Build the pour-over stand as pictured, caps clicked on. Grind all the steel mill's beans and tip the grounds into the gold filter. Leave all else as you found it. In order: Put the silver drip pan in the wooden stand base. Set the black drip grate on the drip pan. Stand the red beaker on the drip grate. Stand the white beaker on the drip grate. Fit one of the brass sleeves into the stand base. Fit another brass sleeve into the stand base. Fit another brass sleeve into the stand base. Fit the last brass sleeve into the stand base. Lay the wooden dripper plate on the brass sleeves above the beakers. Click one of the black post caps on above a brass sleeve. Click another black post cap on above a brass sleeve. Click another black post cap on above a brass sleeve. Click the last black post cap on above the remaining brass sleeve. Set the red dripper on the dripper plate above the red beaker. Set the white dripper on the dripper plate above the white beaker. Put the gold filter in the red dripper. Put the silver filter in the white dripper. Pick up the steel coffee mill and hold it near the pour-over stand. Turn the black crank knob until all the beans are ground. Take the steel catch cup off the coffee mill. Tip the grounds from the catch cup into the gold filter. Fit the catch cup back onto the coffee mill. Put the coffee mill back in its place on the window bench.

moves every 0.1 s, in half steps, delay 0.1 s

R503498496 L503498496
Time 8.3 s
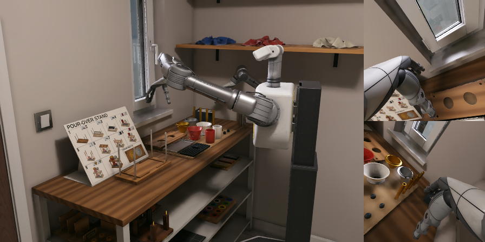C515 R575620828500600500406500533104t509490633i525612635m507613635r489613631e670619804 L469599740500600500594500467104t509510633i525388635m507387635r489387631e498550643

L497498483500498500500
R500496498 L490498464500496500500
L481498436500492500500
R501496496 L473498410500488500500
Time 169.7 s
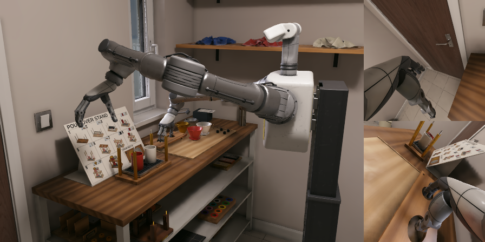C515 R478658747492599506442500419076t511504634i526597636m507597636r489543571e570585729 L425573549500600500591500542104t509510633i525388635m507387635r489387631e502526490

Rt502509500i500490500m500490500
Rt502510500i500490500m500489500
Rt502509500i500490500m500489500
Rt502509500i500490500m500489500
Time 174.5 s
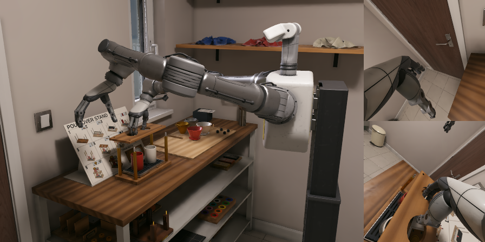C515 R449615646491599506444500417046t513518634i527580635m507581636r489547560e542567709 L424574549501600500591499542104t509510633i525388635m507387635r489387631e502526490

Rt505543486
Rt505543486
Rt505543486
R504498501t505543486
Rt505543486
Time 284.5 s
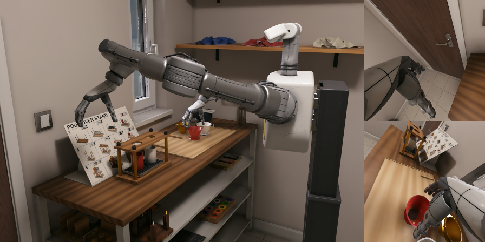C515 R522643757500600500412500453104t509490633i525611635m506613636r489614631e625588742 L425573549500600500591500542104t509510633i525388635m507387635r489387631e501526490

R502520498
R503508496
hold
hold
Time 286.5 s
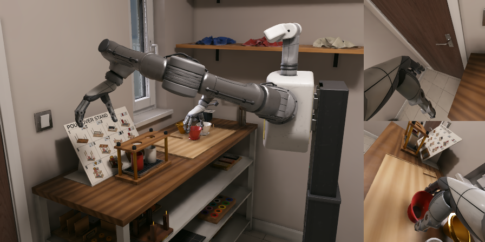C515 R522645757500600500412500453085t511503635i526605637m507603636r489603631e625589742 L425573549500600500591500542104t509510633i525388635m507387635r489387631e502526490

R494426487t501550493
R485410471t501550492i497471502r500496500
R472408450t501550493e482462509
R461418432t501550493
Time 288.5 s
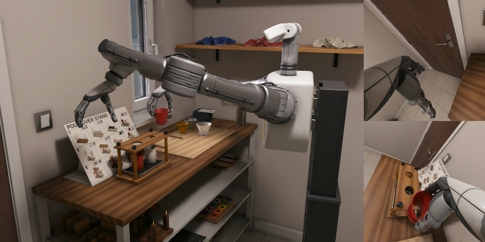C515 R472597673501600500412501453085t511503635i526605637m507604636r489603632e564581727 L424574549500600500591500542104t509510633i525388635m507387635r489387631e502526490

R446476401t500550492
R446480401t500550492
R446482403t500550492r501496500
R446486403t500550492r501497500
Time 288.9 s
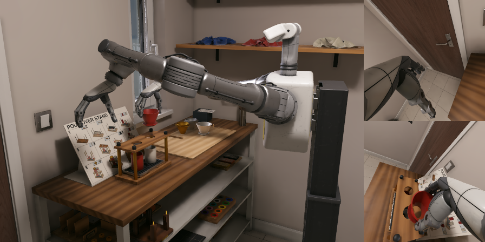C515 R460593652501600500412501453085t511503635i526605637m507603636r489602631e547578713 L424574549500600500591500542104t509510633i525388635m507387635r489387631e502526490

R447494407t500550492
R454506417t500550492r501495501
R466520439t500550492
R480530462t500550492r501494501
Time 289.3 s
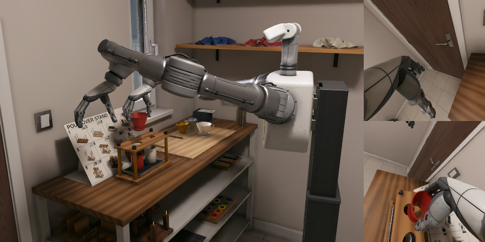C515 R450595634501600501412501453085t511503635i526606637m507604636r489603632e536576698 L424574549500600500591499542104t509510633i525388635m507387635r489387631e502526490

R493532484t500550492r501493500
R500526498t500550492
R504514503t500550492
R504504503t500550492r501495500
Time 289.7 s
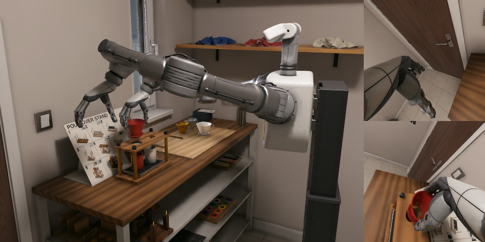C515 R449600632500600500412500453085t511503635i526605637m507603636r489602631e536580696 L424574549500600500591500542104t509510633i525388635m507387635r489387631e502526490

R504502501t499550492r501496500
R504502501t499550492i496471502
Rt499550492
R504500503t499550492
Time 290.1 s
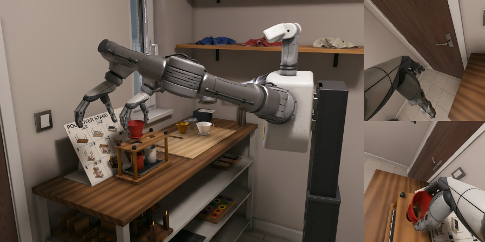C515 R449601631500600500412500453085t511503635i525606637m507604636r489603631e536580696 L424574549501600500591499542104t509510633i525388635m507387635r489387631e502526490

Rt499550492i497471502m501482499
Rt499550492
Rt499550492
Rt499550492
Rt499550492
Rt499550492
R504496503t499550492
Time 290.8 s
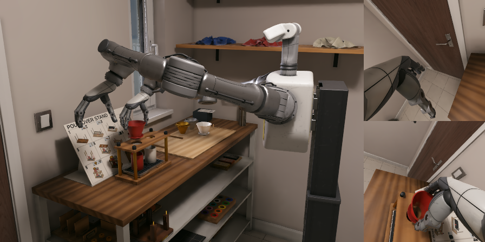C515 R449602631500600500412500453085t511503635i525606637m507604636r489603631e536580696 L424574549500600500591499542104t509510633i525388635m507387635r489387631e502526490

R505496505t499550492
Rt499550492
Rt499550492
Rt498550492
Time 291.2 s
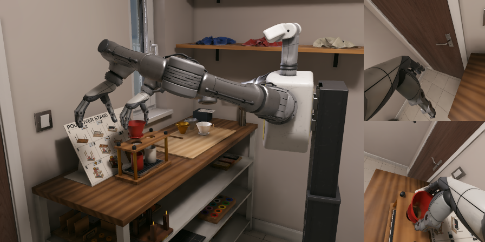C515 R449601632500600500412500453085t511503635i525606637m507604636r489603631e536580697 L424574549500600500591499542104t509510633i525388635m507387635r489387631e502526490

Rt498550492
R506506501497500506500t498550492
R512522502492500513500t498550492
R513530504492500513500t498550492
R511528504495500507500t498550492
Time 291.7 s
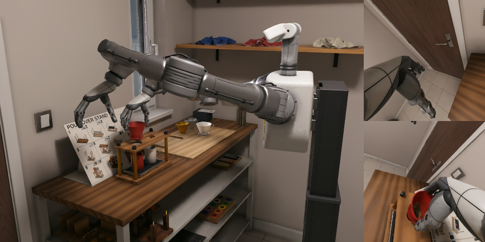C515 R450605632495600497412494453085t511503635i525606637m507604636r489603631e540587699 L424574549501600500591499542104t509510633i525388635m507387635r489387631e502526490

R508518501t498550492
R506508501500500498500t498550492
R502502500503500494500t498550492
R498504498506500491500t498550492i497472502
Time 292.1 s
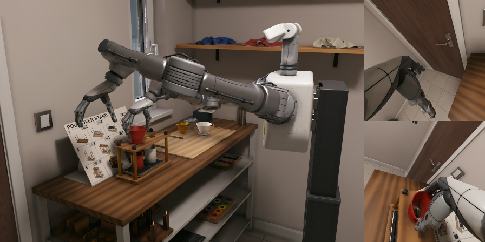C515 R450608632494600496412493453085t511503635i525606637m507603636r489603631e540588699 L424574549501600500591499542104t509510633i525388635m507387635r489387631e502526490

R496506497505500493500t498550492
R498504498503500494500t498549492
R502500500t498549492
Rt498549492
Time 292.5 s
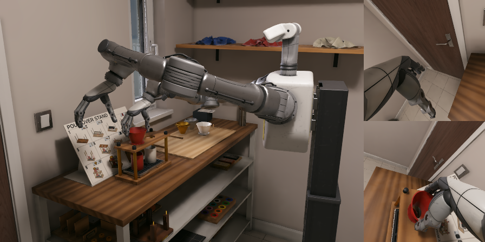C515 R450610632499600499412499453085t511503635i525606637m507604636r489603631e538586697 L424574549501600500591499542104t509510633i525388635m507387635r489387631e502526490

Rt498549492
Rt498549492
Rt498549492
Rt498525499i498486502m500491500r501498500
Rt500500501i500499500m500499500r500500501
Rt500499500i500501500m500501500r500501500
Rr500501500
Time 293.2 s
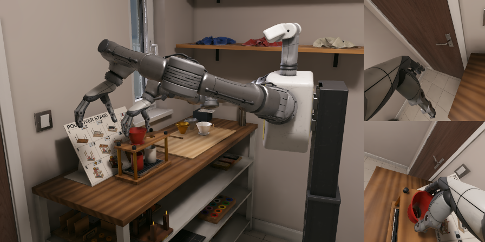C515 R450610632499600499412499453089t510500634i526606636m507604636r489603632e538586697 L424574549501600500591499542104t509510633i525388635m507387635r489387631e502526490

Rt500502500m500501500r500501500
Rt500501500i499500500m500501500r500502500
Rt499497500i499504498m500505500r500505500
Rt499491499i499507496m500506500r500508500
Rt499490498i500508496
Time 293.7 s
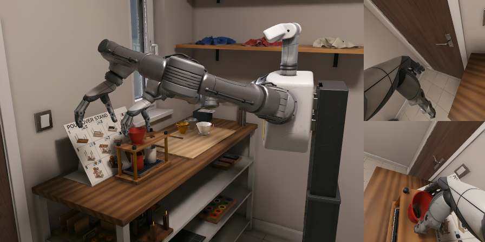C515 R450610632499600499412499453099t510496634i525612634m507610636r489610632e538586697 L424574549500600500591499542104t509510633i525388635m507387635r489387631e502526490

Rt499495499i500504498
R504488501i500500501
R504468501i500498502
R505452507t500499500m499501499
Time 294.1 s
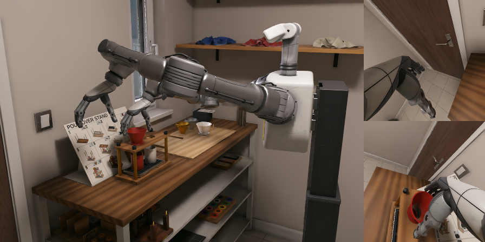C515 R450607632499600499412499453104t509491633i525616633m507612636r489613632e538585697 L424574549501600500591499542104t509510633i525388635m507387635r489387631e502526490

R511448516t500499500i500498501
R524456535i500498501e511476528
R539472558i500498501e530486550
R550488582
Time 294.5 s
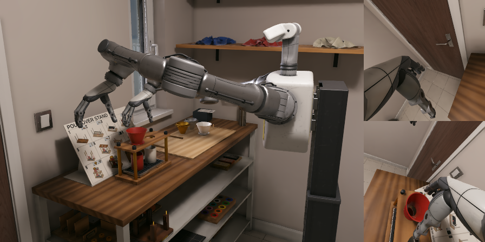C515 R454599638499600499412498453104t509490633i525613635m506612635r489613632e541580704 L424574549501600500591499542104t509510633i525388635m507387635r489387631e502526490

R558502596
R562510598
R562514596
R562518596
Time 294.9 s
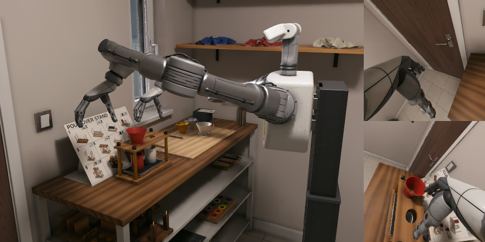C515 R464600656498600499412498453104t509490633i525612635m506612635r489613632e551582716 L425574549501600500591499542104t509510633i525388635m507387635r489387631e502526490

R560520596
R560522598
R560522598
R560522596
